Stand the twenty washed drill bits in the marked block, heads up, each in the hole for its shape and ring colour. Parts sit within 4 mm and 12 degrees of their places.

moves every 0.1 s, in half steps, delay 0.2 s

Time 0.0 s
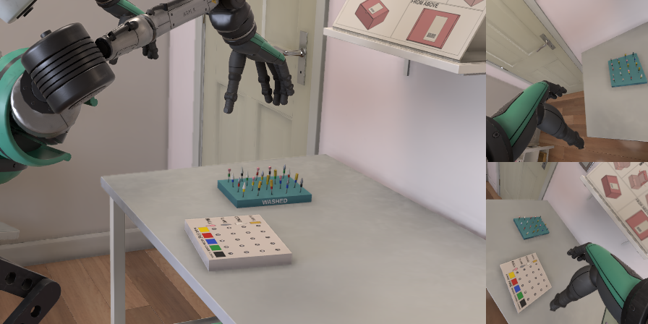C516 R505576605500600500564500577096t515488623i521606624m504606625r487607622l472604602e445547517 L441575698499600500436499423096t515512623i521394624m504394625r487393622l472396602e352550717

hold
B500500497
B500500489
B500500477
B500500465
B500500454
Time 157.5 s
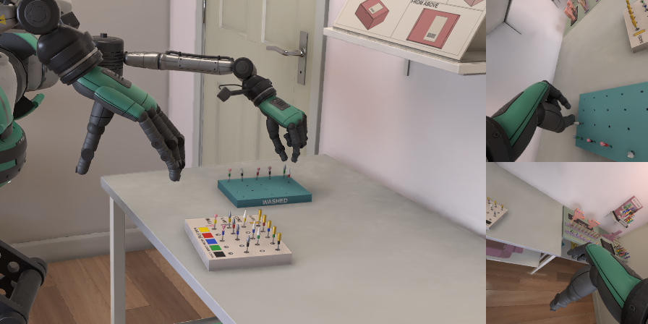C516 R467576504500600500600500509096t515488623i521606624m504606625r487607622l472604602e362547486 L529629699519598504424512564005t515467625i516439625m507456574r490460566l478461559e421580719

hold
hold
hold
hold
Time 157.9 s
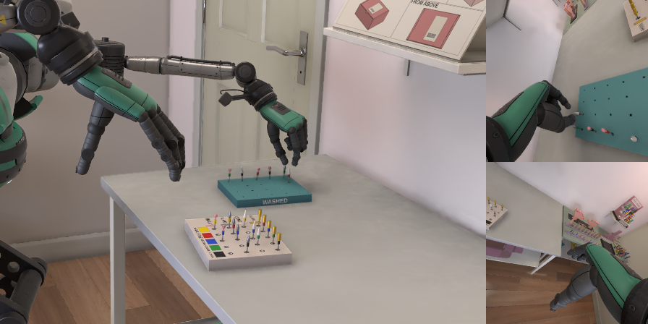C516 R467576504500600500600500509096t515488623i521606624m504606625r487607622l472604602e362547486 L530632701520598504424513564005t515467625i516439625m507456574r490460566l478461559e421581718

hold
L498522498498500498500
L497542496e498512500
L499544496498500498500e500510500
L502526498
L500512498
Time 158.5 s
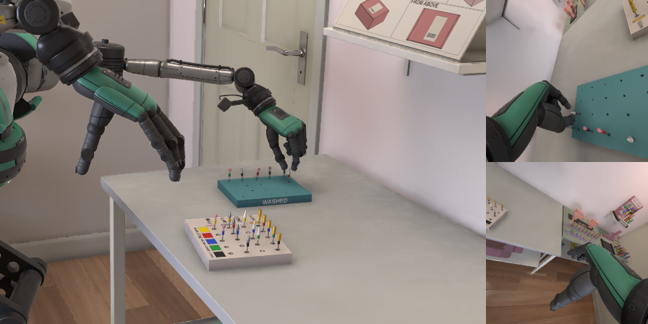C516 R467576504500600500600500509096t515488623i521606624m504606625r487607622l472604602e363547486 L529638701520598503425514564005t515467625i516439625m507456574r490460566l478461559e421583718

hold
hold
hold
Lt500497500i500502500
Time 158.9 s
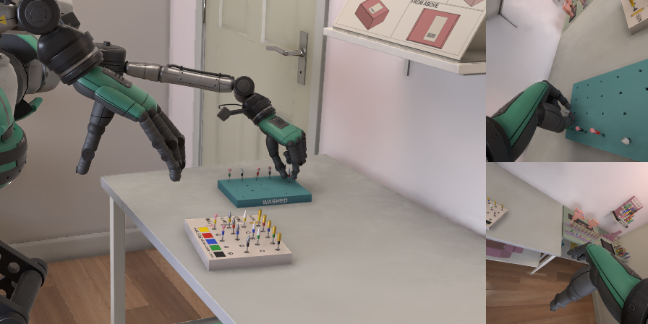C516 R467576504500600500600500509096t515488623i521606624m504606625r487607622l472604602e363547486 L530640700521598503425514564005t515467625i516439625m507456574r490460566l478461559e421584718

Lt500495500i500504500
Lt500495500
Lt500495500i500504500
Lt500495500i501504501
Lt500495500i501504500
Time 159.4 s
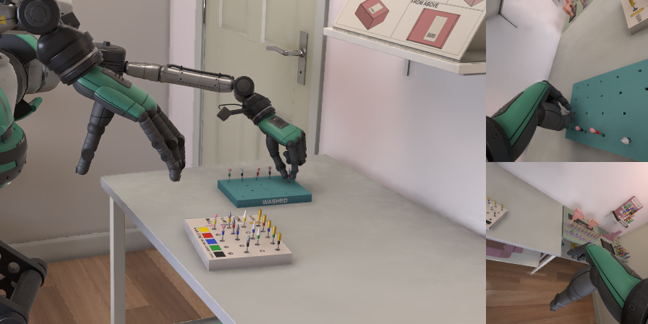C516 R467576504500600500600500509096t515488623i521606624m504606625r487607622l472604602e363547486 L530640700521598503425514564000t515463625i516443625m507456574r490460566l478461559e421584718

Lt500498499i500502499
Lm500500499
Lr500500499l500500499
hold
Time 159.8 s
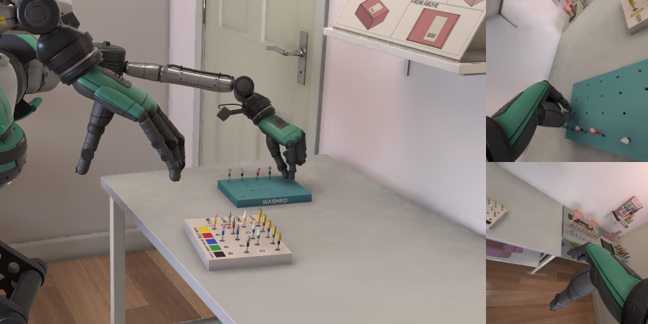C516 R467576504500600500600500509096t515488623i521606624m504606625r487607622l472604602e363547486 L530640700521598503425514564000t515461625i516444626m507456574r490460566l478461559e421584718

L500498500m500500499
Lr500500499l501500499
hold
Lt500499500
Li500501500l500500501
Lt500501500i500499500r500500501
Lt500501500i500498500
